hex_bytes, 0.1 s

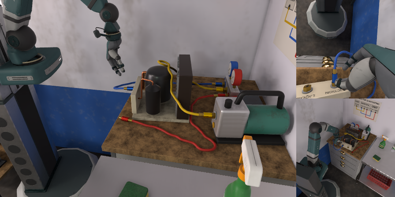R -128 375 825, 44 76 -47, -45 65 61, 15, tips 15 25 125, 15 68 125, 6 44 75. Base. Camera 735, -1 53 85, 100 2 0

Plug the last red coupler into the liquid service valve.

81F7E681A826850895C88800800800800800800800800800800800800
